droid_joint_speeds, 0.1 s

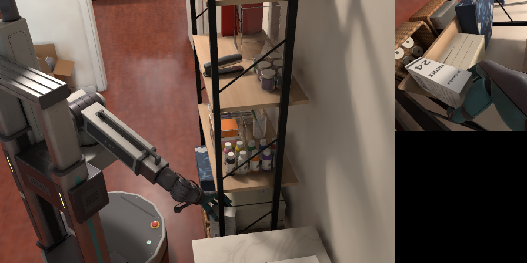R joints 89 71 55 -129 55 23, 174 -605 149, 13 -73 -67, 90 36 -22, 68, tips 15 6 122, 21 89 123, 4 89 123, -13 89 119, -28 89 104. Torso joints 455. Camera -773 -1304 1396, 62 53 -58, 62 -78 -4

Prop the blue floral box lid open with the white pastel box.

[0.08, -0.09, 0.012, 0.28, 0.08, -0.29, 0.27, 0.000, 0.000, 0.000, 0.000, 0.000, 0.000, 0.000, 0.000, 0.000, 0.000, 0.000, 0.000, 0.000, 0.000, 0.000, -0.001]
